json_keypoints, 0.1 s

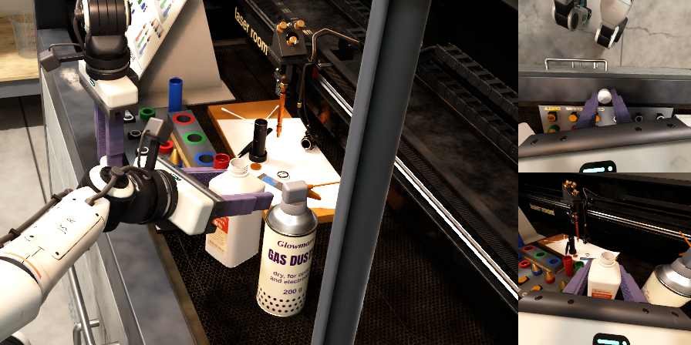R 569 63 106, 64 67 -37, 72 -69 0, 60. L 344 214 28, -1 0 -100, -54 84 1, 30. Base. Camera 559 -793 726, 2 82 -57, 100 3 8
{"right": {"points": [491.6, -18.0, 150.0, 539.7, 90.3, 105.9, 597.6, 34.8, 105.6]}, "left": {"points": [344.8, 213.9, 148.2, 330.6, 235.5, 28.4, 357.7, 193.1, 28.0]}, "base": [0.0, 0.0, 0.000]}

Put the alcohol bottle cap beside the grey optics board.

{"right": {"points": [491.6, -17.9, 149.7, 544.3, 86.2, 105.8, 593.4, 39.1, 105.7]}, "left": {"points": [344.2, 214.3, 144.7, 333.1, 231.4, 24.7, 354.9, 197.6, 24.7]}}
